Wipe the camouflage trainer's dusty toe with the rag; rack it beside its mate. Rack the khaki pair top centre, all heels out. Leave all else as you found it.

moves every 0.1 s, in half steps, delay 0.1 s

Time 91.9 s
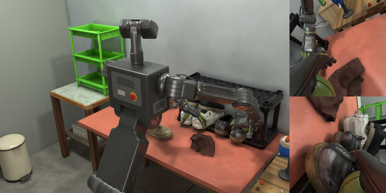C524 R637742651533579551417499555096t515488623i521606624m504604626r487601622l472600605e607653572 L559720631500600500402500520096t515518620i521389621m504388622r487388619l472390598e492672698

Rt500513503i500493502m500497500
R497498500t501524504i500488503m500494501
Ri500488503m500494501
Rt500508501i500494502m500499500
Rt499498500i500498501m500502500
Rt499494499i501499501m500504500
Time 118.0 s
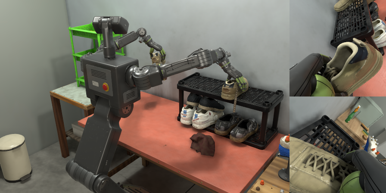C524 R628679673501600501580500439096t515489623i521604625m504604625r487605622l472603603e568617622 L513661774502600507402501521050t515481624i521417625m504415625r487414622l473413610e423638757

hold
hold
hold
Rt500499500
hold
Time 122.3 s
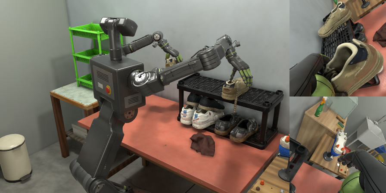C524 R623650612501600501562500422096t515490624i521604625m504604625r487605622l472603603e565603560 L548661726503600506411500545050t515481625i521417625m505415625r487414622l473413610e461640745

B494465430
B495468436
B495472445
B497478456
B498485471
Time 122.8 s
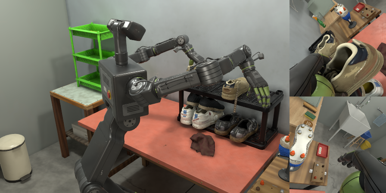C524 R622650556501600501542500409096t515490624i521604625m504604625r487605622l472603603e555603523 L576661685505600505424500565050t515481625i521417625m505415625r487414622l473413610e495640725

B499493486
hold
hold
hold
hold
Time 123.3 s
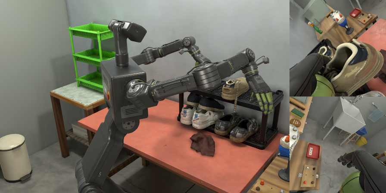C524 R621649549501600500539500408096t515490624i521604625m504604625r487605622l472603603e554603519 L580661680505600505426500567050t515481625i521417625m505415625r487414622l473413610e498640723

hold
hold
Lt501471492i500510499m500515497r500505500
hold
hold
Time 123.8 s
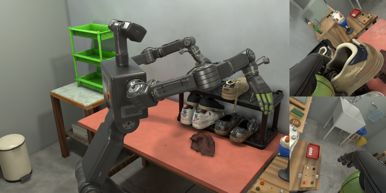C524 R621650548501600501538500408096t515490624i521604625m504604625r487605622l472603603e554603519 L580661678505600505426500568050t515481625i521417625m505415625r487414622l473413610e498640722

L520496514
L545498527
L568506541
L574520551
L565540554
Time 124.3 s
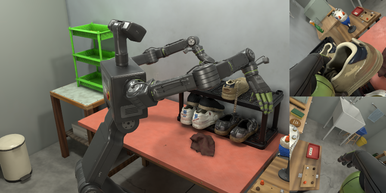C524 R621650548501600500538500408096t515490624i521604625m504604625r487605622l472603603e554603519 L591662685505600505426500568050t516481625i521417625m504415625r487414622l473413610e506640717

L549554551500500500500
L528552536
L513540521499500502500
L504530508496500502500
L500524503496500502500t499472492r501504500
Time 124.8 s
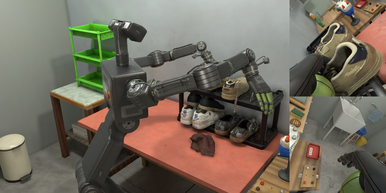C524 R621650548501600500538500408096t515490624i521604625m504604625r487605622l472603603e554603518 L601675695503600503426500568050t516481624i521417625m504415625r487414622l473413610e511644712

L499516502
L499508502t498479495i500508499m500511498r500503500
Lt499493499i500503500m500504500r500501500
Lt500501500i500499500m500499500r499499500l500499500
Lt500503500i500497500m500497500r500497500l500497499
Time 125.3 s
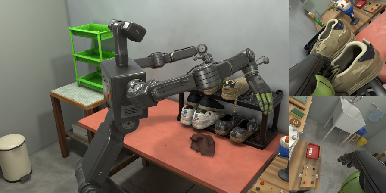C524 R621650548501600501538500408096t515490624i521604625m504604625r487605622l472603603e554603519 L601678695503600502426501568053t516483625i521416625m504414625r487413622l473413610e511645711

Lt500504500i500495500m500495500r500495500l500495498
Lt500521500i500484500m500484500r500486500l500491496
Lt499529498i500480498m500477498r500481498l497477488
L496498499t499521498i500488499m500486499r500488499l498479489
Lt499508499i500497500m500498500r500497500l499488493
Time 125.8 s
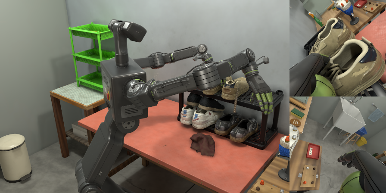C524 R621650548501600500538500408096t515490624i521604625m504604625r487605622l472603603e554603519 L601679695502600502426500568096t515511623i521395624m504392624r487394621l471394601e511645711

Ll500502501
Ll501506504
hold
Li500501500m500501500
hold
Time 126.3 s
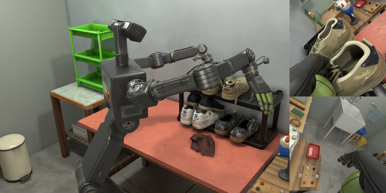C524 R621650548501600500538500408096t515490624i521604625m504604625r487605622l472603603e554603519 L601679695502600502426500568096t515511623i521396625m504395625r487395622l472396603e511645711

hold
Li500499500
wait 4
Li500501500
hold
hold
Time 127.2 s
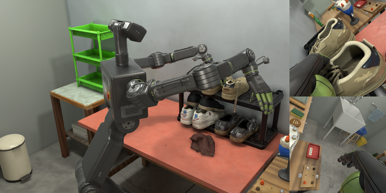C524 R621650548501600500538500408096t515490624i521604625m504604625r487605622l472603603e554603519 L601679695502600502426500568096t515511623i521397625m504396625r487395622l472397603e511645711

hold
hold
hold
L497476500
L496450499
L497422497e514454493
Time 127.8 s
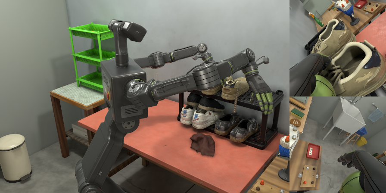C524 R621650548501600500538500408096t515490624i521604625m504604625r487605622l472603603e554603519 L601674695502600502426501568096t515511623i521397625m504396625r487395622l472397603e512643711

L495406496502500501500
L489400491
L480408481t500502500i500497499m500497500r500497500l499498499
L461434460t500507497i500492496m500492497r500492497l499494496
L443464440l500496497
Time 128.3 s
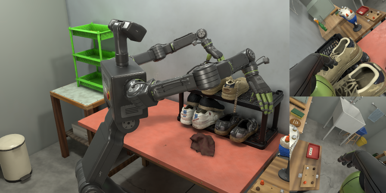C524 R621650548501600501538500408096t515490624i521604625m504604625r487605622l472603603e554603519 L597651690502600502427500568096t515513622i521393623m504392624r487391621l472394601e512632711

L431486430l500496497e468508533
L429494426l500496497
L429498426l499496497
L429500426l499496497
L432500425
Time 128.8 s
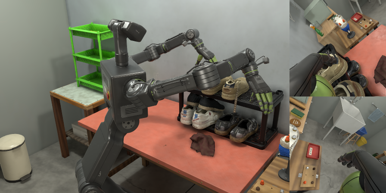C524 R621650548501600500538500408096t515490624i521604625m504604625r487605622l472603603e554603519 L579650671502600503426499568096t515518620i521389621m504388622r487387619l473393600e504634719

L435498428
L446498443
L459498461
R497498500 L478498479
hold
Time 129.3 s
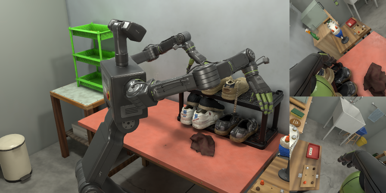C524 R621650548501600501538500408096t515490624i521604625m504604625r487605622l472603603e554603519 L568650657502600503426499568096t515518620i521389621m504388622r487387619l472392600e503635720

L497498500
hold
hold
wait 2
L499500502
hold
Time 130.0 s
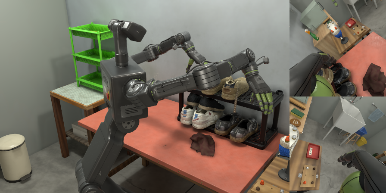C524 R621650548501600500538500408096t515490624i521604625m504604625r487605622l472603603e554603519 L568650657501600503426499568096t515518620i521389621m504388622r487387619l472392600e503635720

hold
hold
hold
hold
hold
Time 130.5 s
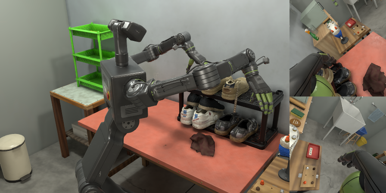C524 R621650548501600500538500408096t515490624i521604625m504604625r487605622l472603603e554603519 L568650657501600503426499568096t515518620i521389621m504388622r487387619l472392600e503635720

hold
hold
hold
hold
hold
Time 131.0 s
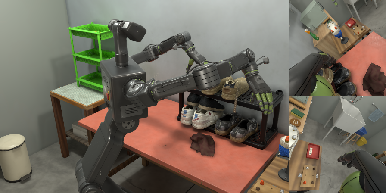C524 R621650548501600500538500408096t515490624i521604625m504604625r487605622l472603603e554603519 L568650657501600503426499568096t515518620i521389621m504388622r487387619l472392600e503635720

done
